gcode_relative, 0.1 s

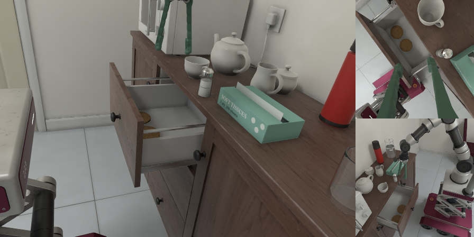R 511 227 939, 7 19 -98, 92 -40 -1, 64. Camera 242 -422 1117, 37 78 -50, 92 -37 12

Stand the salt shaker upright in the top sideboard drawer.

G91 G1 X17.2 Y-9.9 Z5.0 A-0.1 B0.1 C3.9 S64.2
